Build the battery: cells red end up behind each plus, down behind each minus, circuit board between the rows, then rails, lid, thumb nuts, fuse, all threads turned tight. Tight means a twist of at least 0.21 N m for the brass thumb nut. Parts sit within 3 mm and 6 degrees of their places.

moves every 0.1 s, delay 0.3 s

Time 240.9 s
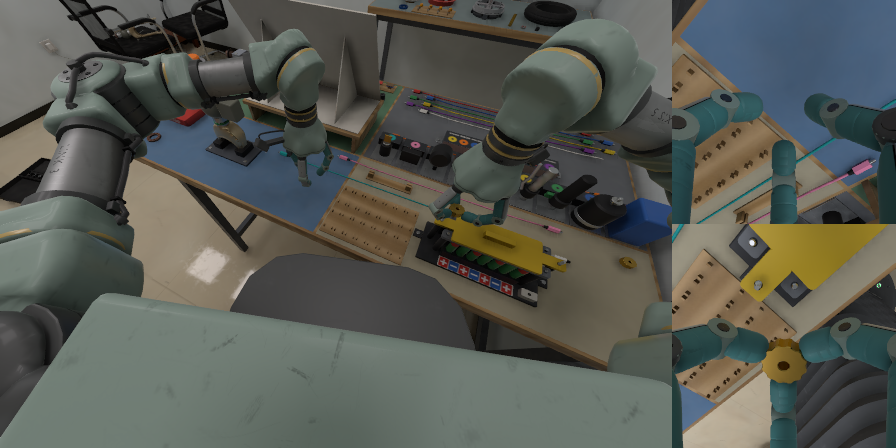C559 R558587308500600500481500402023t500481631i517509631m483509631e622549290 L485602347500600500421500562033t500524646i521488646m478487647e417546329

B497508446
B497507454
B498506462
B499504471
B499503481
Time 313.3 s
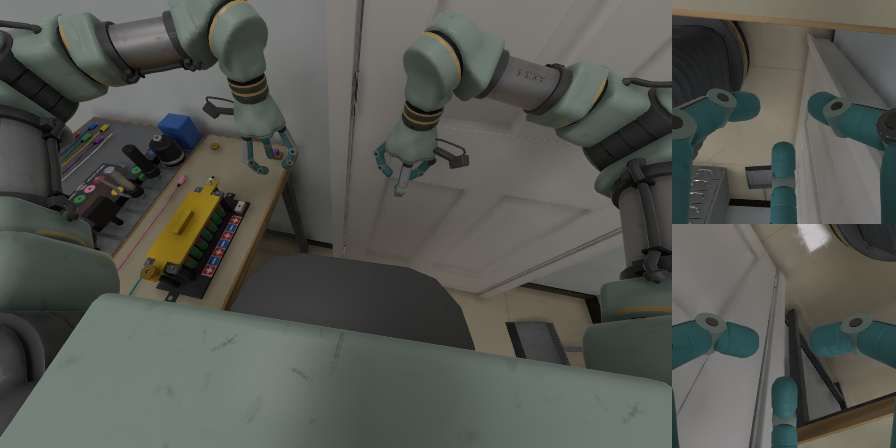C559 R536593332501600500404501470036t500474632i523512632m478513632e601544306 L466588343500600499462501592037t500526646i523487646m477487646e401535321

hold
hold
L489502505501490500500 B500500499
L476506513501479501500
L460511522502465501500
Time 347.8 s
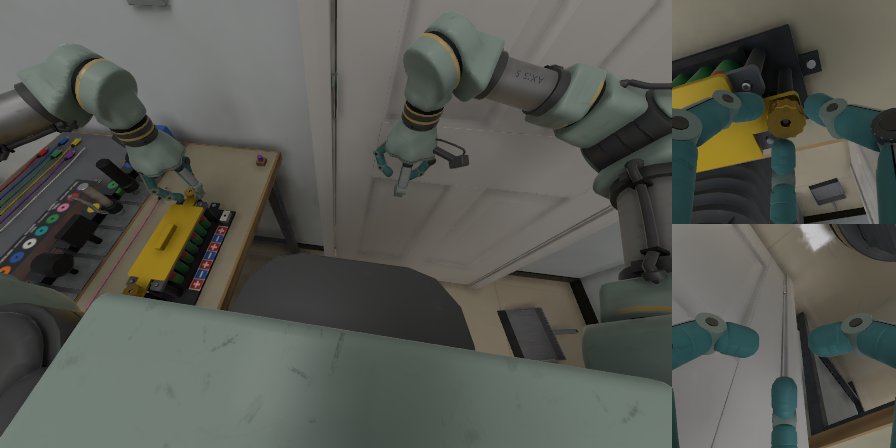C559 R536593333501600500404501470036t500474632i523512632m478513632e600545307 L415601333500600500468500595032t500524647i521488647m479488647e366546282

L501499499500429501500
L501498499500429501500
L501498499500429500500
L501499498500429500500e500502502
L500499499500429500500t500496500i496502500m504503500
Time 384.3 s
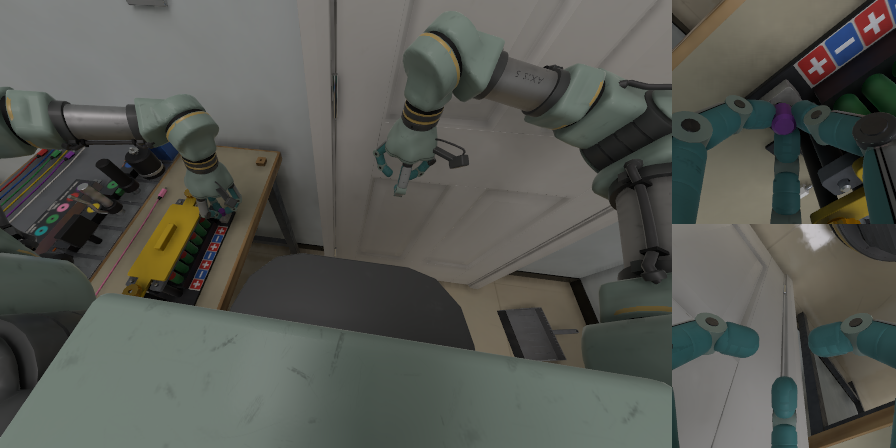C559 R536593333501600500404501470036t500474632i523512632m478513632e600545307 L428617330483598493475489404008t500514646i513493644m492498644e379538301

L500500499
L500501499
L499502499
L499502499t500476486i472516478m526514478
L499502499t500473483i469517474m529515474
Lt500470480i466519470m532517469
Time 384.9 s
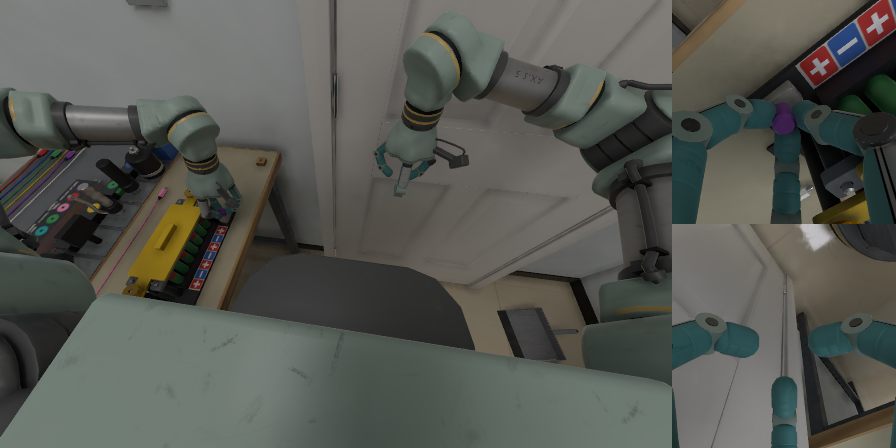C559 R536593333501600500404501470036t500474632i523512632m478513632e600545307 L428617330483598493475489404008t500514646i513494644m492498643e379539302

Lt500469478i465520468m533517467
Lt500469479
Lm533517468
hold
hold
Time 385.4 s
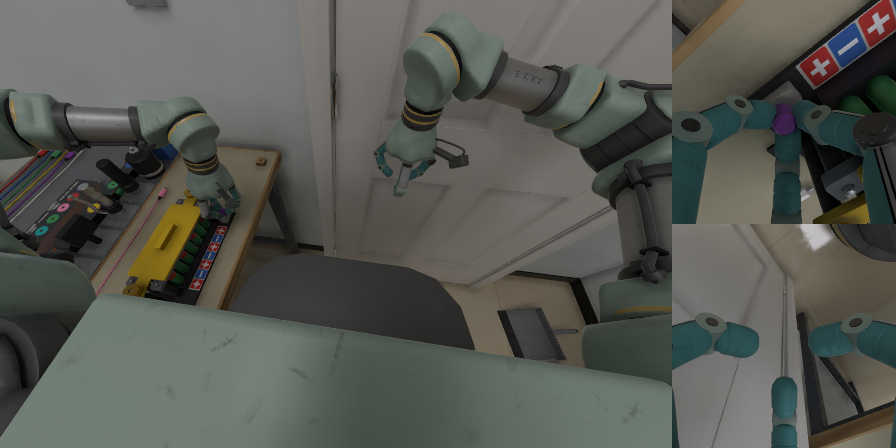C559 R536593333501600500404501470036t500474632i523512632m478513632e600545307 L428617330483598493475489404008t500514646i513494643m492499643e379539302

L499503499
L500504499
L499507499
L499509499
L498511499
L498513498t500467477i467518472m533515470
L497514499
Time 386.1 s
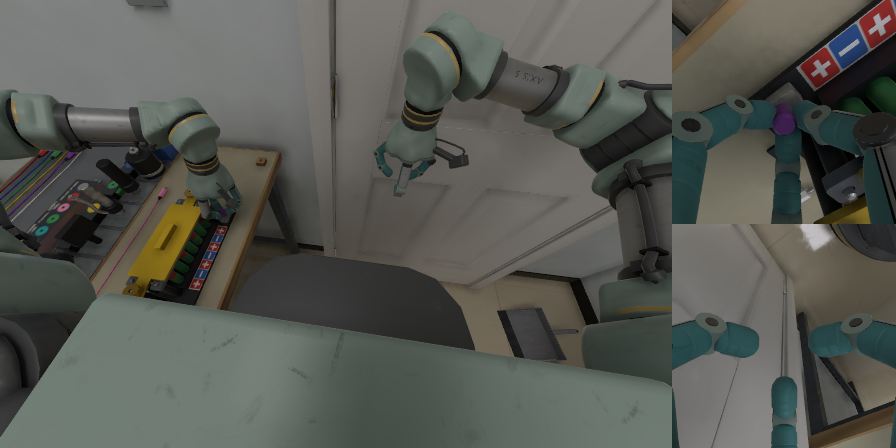C559 R536593333501600501404501470036t500474632i523512632m478513632e600545308 L428618330483598493475489404008t500514646i513494643m492499643e379539302

L497515499
hold
hold
hold
L497516499t500466475i466519472m534515469
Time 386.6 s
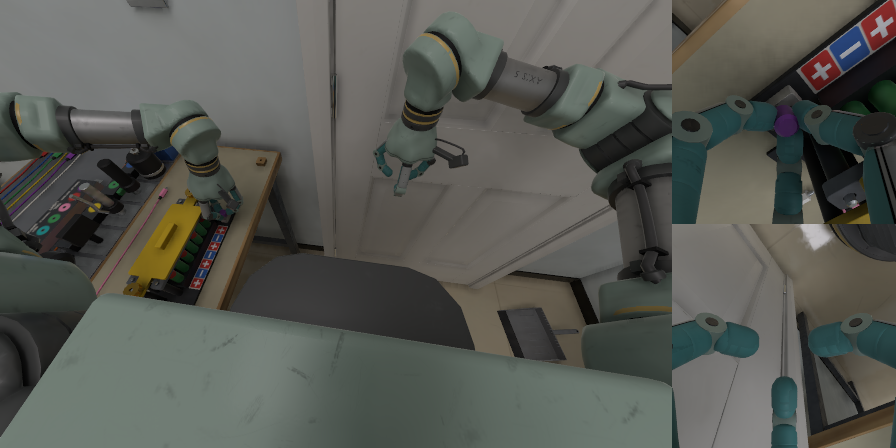C559 R536593334500600501404501470036t500474632i523512632m478513632e599545308 L427619331483598494475489404008t500514646i512494642m492500642e378540303

L497517498i466519471
L496519498
L496520498i466518472
hold
L496519497
hold
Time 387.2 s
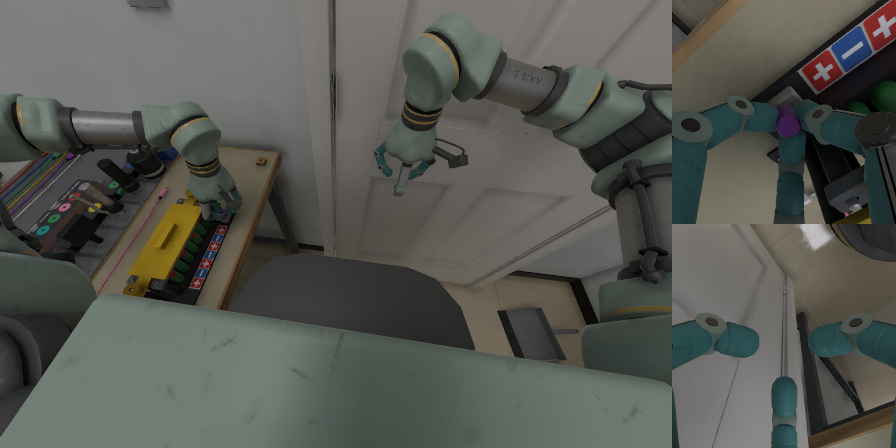C559 R536593334500600501404501470036t500474632i523512632m478513632e599545308 L427619331483598494474489404008t500515646i511495641m492502641e378540303

hold
L497516498i468518475m534513472
L497513498
L498509499
L499505499t500466476i469518475
L500501499m533512473
L501498500
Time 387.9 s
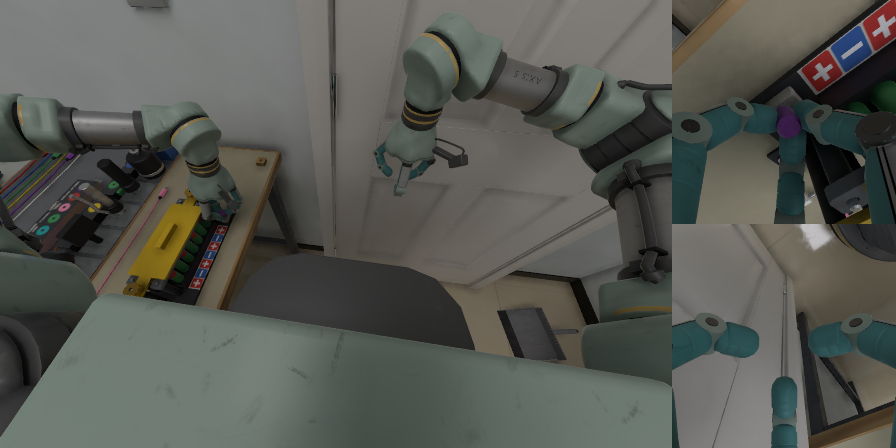C559 R536593334500600501404501470036t500474632i523512632m478513632e600545308 L427619331483598493474489404008t500515646i511494641m492502641e378540303

L502496500
L502496500
Lt500467477i468519472m533514471
hold
hold
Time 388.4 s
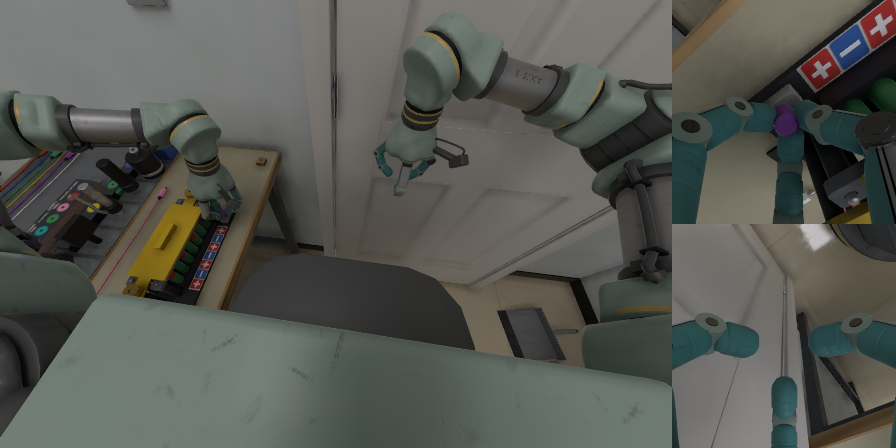C559 R536593333501600500404501470036t500474632i523512632m478513632e600545307 L428618330483598493475488404008t500514646i511493642m492501642e379539302

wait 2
L502498500t500468478i468519472m532514471
L502500500t500469479i468519473m532514472
hold
L502501500t500476486i475515482m525511481
Lt500491496i491505495m509504495
Lt500501500i501500500m500499500
L501501499t500501499i502499500m499498500
Lt500502499i502498500m498498500
Lm499498500
Li501499500
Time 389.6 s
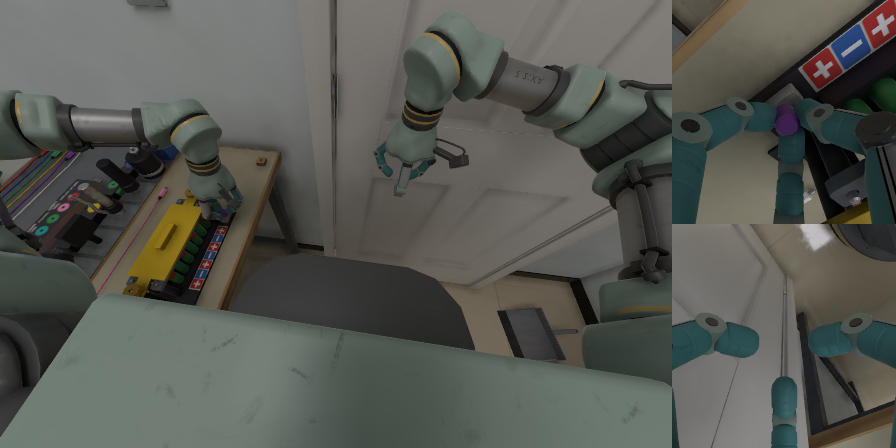C559 R536593333501600500404501470036t500474632i523512632m478513632e600545307 L428618330483598493475489404011t500517647i512493643m490501642e379539302

L501496498i499500500
L501492498i498501500
L501488497i497502500
L501487497
L501488497
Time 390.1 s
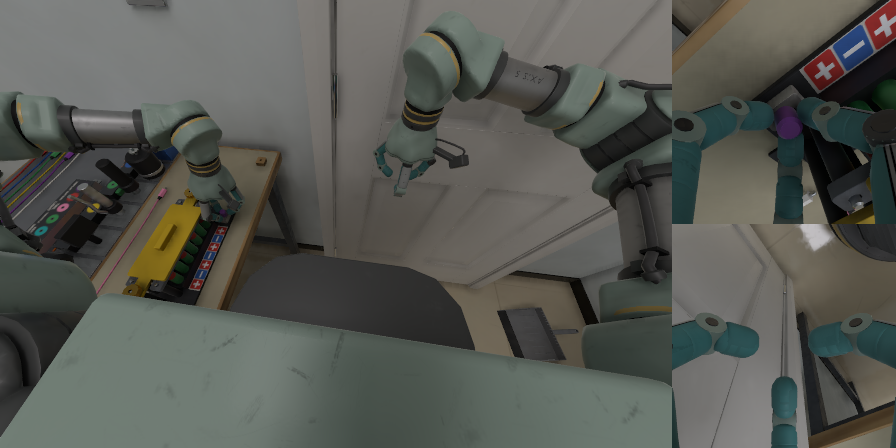C559 R536593333501600500404501470036t500474632i523512632m478513632e600545307 L428619330483598493475489404015t500519646i513491643m489499643e379539302

L501491498i498502499
L501494498i498502499
Lt500501500i500500501m497497501
Li502499501m496496501
Lt500497501i503499504m499495504
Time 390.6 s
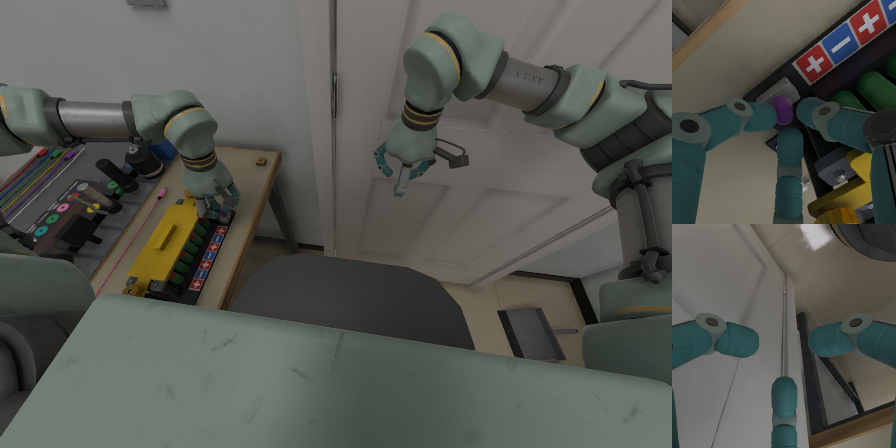C559 R536593333501600500404501470036t500474632i523512632m478513632e600545307 L428614329483598493475489404013t500519646i511493643m489499643e379537301

Li501500503m500496503
Lt500496500
Lt500494500i497502501m504501501
Lt500494500i496503500
Lt500495500i500500499m504502500
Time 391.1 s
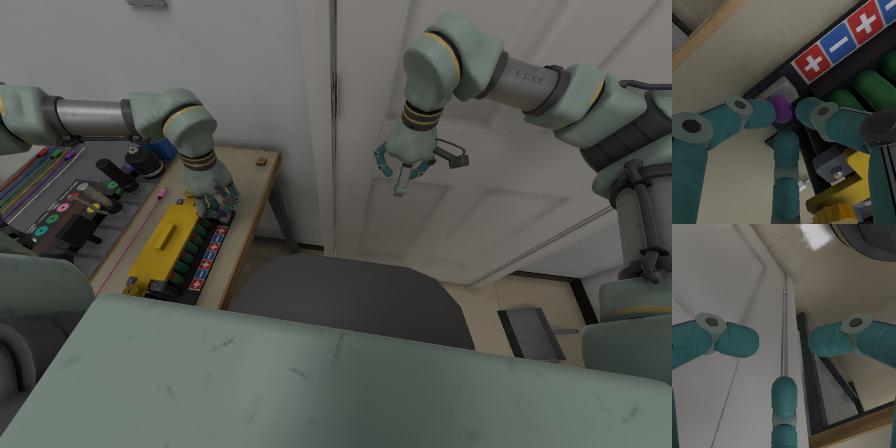C559 R536593333501600500404501470036t500474632i523512632m478513632e600545307 L428614329483598493475489404015t500516647i514492646m486493646e379537301

Lt500494500m505503500
Lt500500499i501499499m505503499
Lm505503500
Lt500493496i494503497m507504496
Li493504497
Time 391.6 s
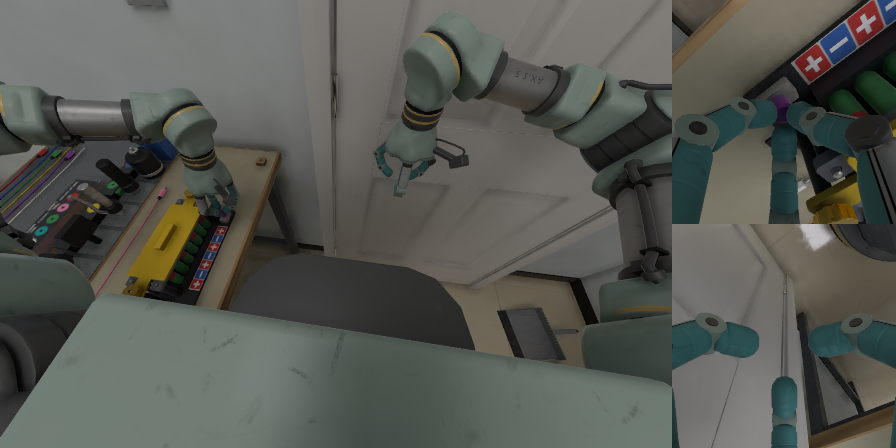C559 R536593333501600500404501470036t500474632i523512632m478513632e600545307 L428614329483598493475489404007t500510647i513493646m491495647e379537301

Lt500492498
hold
hold
hold
L500498499
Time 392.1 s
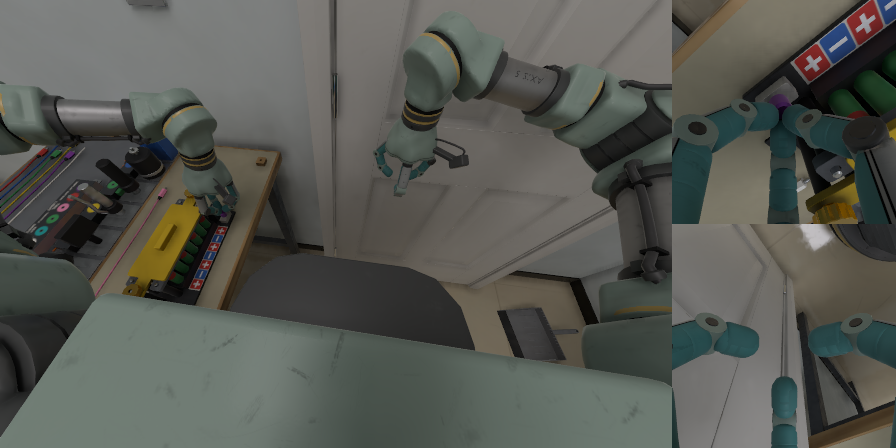C559 R536593333501600500404501470036t500474632i523512632m478513632e600545307 L428614329483598493475489404001t500507646i510493646m495496646e379537301

L500497499
hold
Lt500495497m505505496
L500498498m505504497
Lt500496498
hold
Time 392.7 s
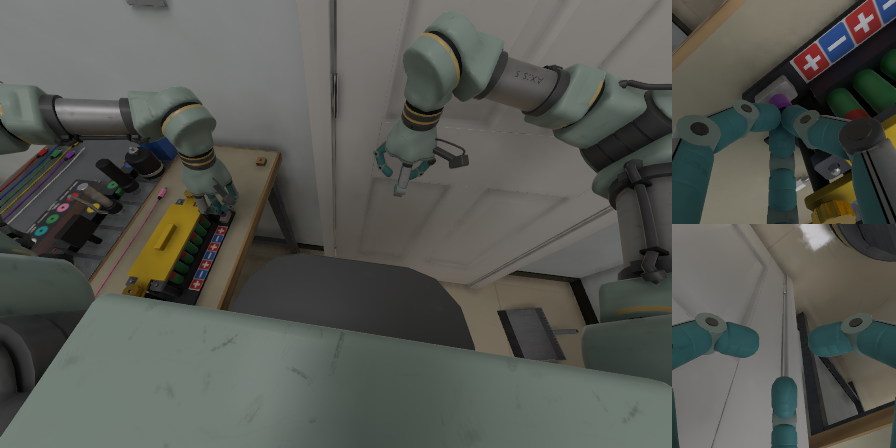C559 R536593333501600500404501470036t500474632i523512632m478513632e600545307 L428613329483598493475489404000t500506646i509494645m495495646e378537301

hold
L500498498
L499498497
L499499497
hold
Li498502499m504505497
L501499499t500498499i500501500m502503498
